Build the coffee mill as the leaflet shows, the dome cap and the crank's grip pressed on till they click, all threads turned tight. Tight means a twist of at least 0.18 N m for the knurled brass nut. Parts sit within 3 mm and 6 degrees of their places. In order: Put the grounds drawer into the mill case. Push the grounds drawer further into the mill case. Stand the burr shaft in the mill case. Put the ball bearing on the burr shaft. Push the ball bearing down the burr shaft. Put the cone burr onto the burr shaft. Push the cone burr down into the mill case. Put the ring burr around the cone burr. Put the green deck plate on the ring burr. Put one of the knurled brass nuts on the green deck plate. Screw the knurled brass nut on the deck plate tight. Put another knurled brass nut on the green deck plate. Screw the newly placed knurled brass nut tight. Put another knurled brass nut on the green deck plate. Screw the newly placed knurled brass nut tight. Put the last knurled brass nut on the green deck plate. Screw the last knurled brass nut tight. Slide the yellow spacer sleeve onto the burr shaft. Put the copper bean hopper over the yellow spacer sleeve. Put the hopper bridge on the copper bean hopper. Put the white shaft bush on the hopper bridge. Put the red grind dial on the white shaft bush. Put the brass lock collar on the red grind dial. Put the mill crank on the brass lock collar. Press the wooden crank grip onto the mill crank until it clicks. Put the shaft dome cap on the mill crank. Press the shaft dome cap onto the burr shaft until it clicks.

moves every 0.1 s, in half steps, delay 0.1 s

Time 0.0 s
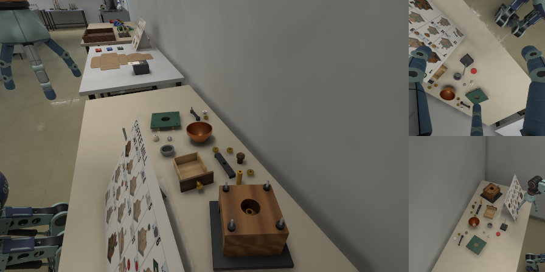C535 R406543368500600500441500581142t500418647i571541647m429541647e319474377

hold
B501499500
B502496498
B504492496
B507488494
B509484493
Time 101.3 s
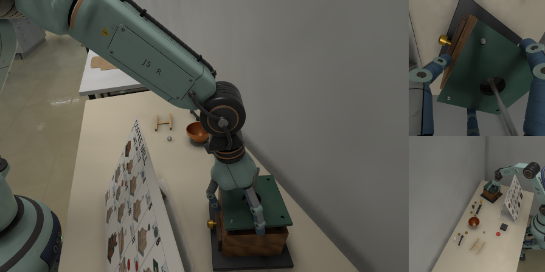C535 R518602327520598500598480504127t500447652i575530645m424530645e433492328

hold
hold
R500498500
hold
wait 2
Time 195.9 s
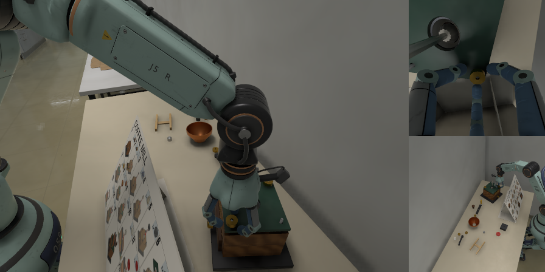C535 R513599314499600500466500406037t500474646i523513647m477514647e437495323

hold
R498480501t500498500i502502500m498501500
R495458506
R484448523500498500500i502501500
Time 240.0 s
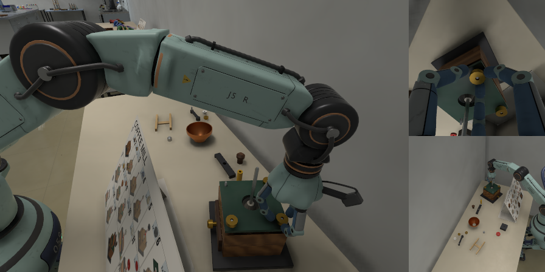C535 R540599315499600500416500446028t500477646i517511644m484516644e456518321

R498430501499482498500
R496408501501474498500t500498500i503501501m497499501
R488398508501468498500t500498501i505501503m495498502
R482400516501466498500t500496501i507502503m493499502
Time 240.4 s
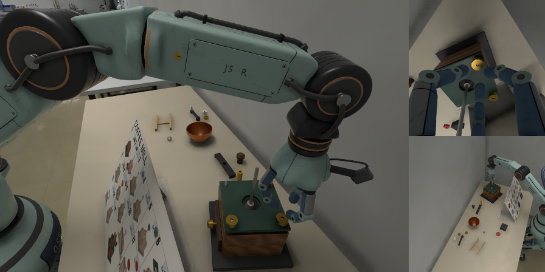C535 R540585315501600501423501436029t500476646i517512644m484516645e453514321

R472416533502464499500t500496501m494500501
R464434548500462500500i504502500
R460460562499462498500i502501500
R458482570501462498500
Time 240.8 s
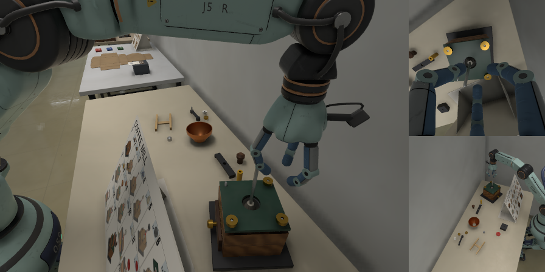C535 R534566322502600502444502417039t500472647i524514647m477515646e446505324

R463500573501462498500
R465514575501462498500
R468524570501462498500
R471530567501464496500
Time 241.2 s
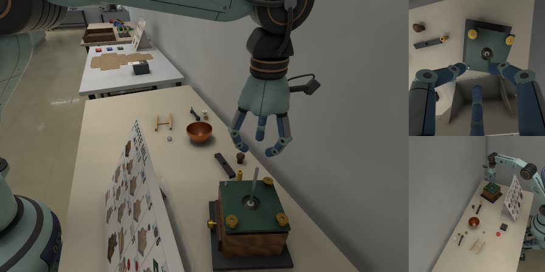C535 R526565338503600503470504405041t500471647i524514646m476515646e437496330

R475534565499464496500
R476540567499462498500
R479544564501462498500
R478548562501462496500
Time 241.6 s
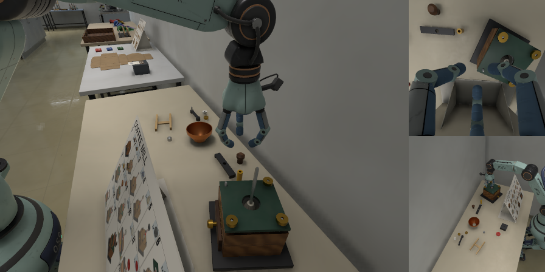C535 R520573352505600504498504400041t500471647i524514646m476515646e433493335

R479552564501462496500
R480556566499462496500
R482564568499462496500
R484570567501464496500
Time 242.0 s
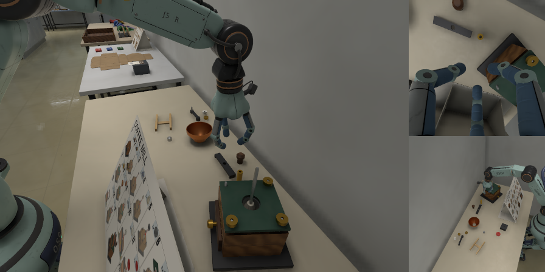C535 R515584366507600505527503404041t500471647i524514646m476515646e432494340

R485576565501466496500
R487582564498466494500
R491584557499472496500
R494574543501482498500
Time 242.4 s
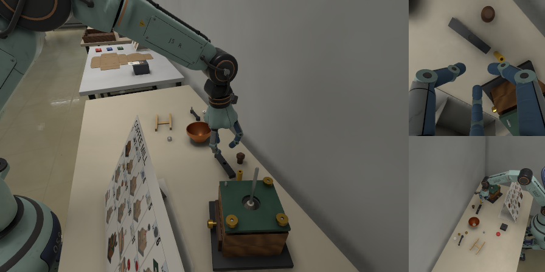C535 R512601381508599506552501415041t500471647i524514646m476515646e436499347

R498558528501490498500
R500540515
R500522506
R498506501500500500500
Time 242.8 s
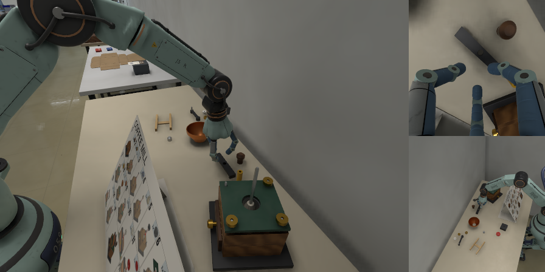C535 R511614388509599507560500420041t500471647i524514646m476515646e440505352

hold
hold
hold
R502490499e500492500
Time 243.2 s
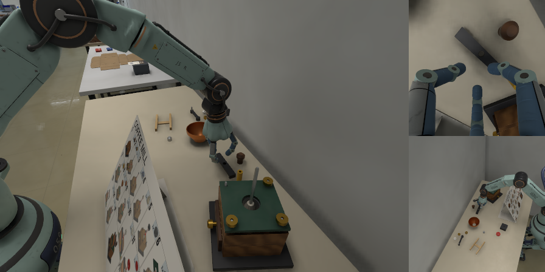C535 R511615388509599507560500420041t500471647i524514646m476515646e440505352

R502474499e500478500
R502460501e500464500
R502450501e498454499
R501448502e498452499
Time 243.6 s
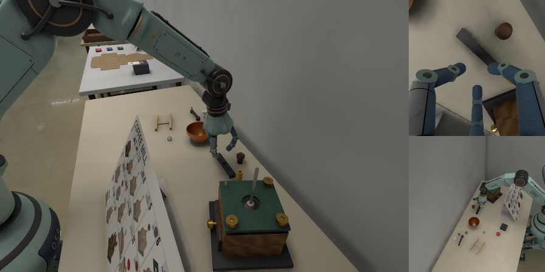C535 R512608388509599507560500420041t500471647i524514646m476515646e440500352

R500454500e500454500
R500458500e502456501
R502462499e502456501
R502462499e504454501
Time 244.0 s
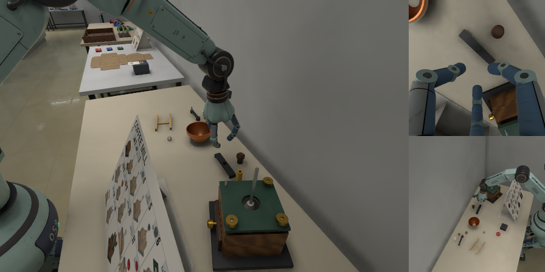C535 R512598388509599507560500420041t500471647i524514646m476515646e439490352

R500466500e507454502
R498478501e510458505
R496496499
hold
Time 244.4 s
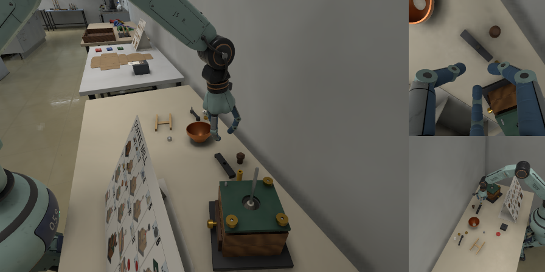C535 R512592388509599507560500420041t500471647i524514646m476515646e441481353

hold
hold
hold
hold
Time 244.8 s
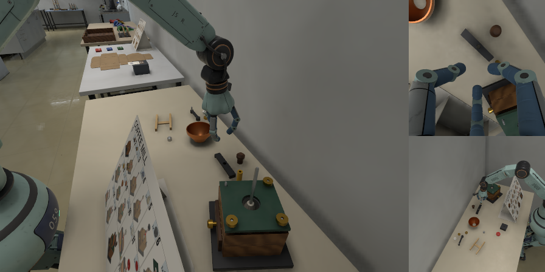C535 R511592388509599507560500420041t500471647i524514646m476515646e441480353

B500504500
B500510500
B500516500
B501523500
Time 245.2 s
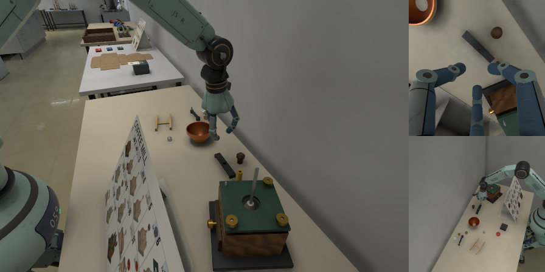C535 R510592390509599507560500420041t500471647i524514646m476515646e440480354

B501528500
B500531500
B500533500
B500534500
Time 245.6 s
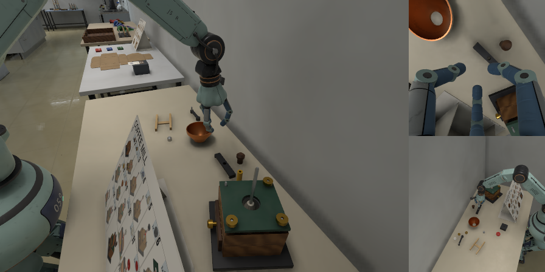C535 R506592402509599507560500420041t500471647i524514646m476515646e436480365

B501534500
B501531500
B500529500
B500524500
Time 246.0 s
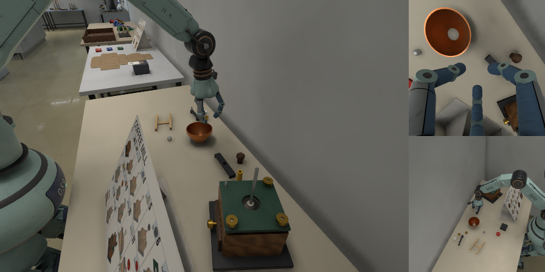C535 R501592416509599507560500420041t500471647i524514646m476515646e431480379

B500520500
B500513500
B500506500
hold
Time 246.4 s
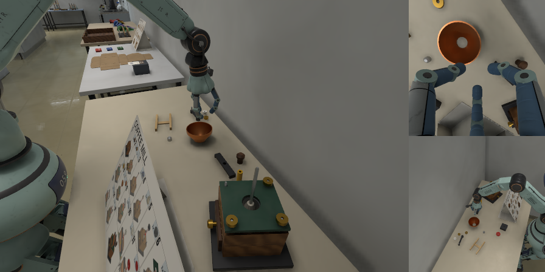C535 R498592422509599507560500420041t500471647i524514646m476515646e428480387

hold
hold
hold
R501498502
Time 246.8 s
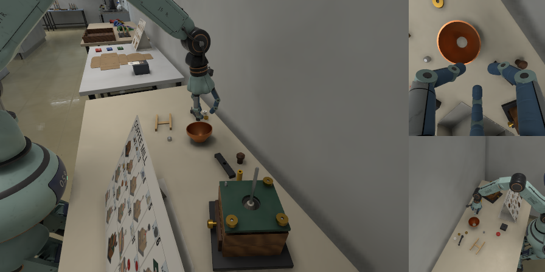C535 R498592422509599507560500420041t500471647i524514646m476515646e428480387

R501484510
R501470527
R500474556
R499490584
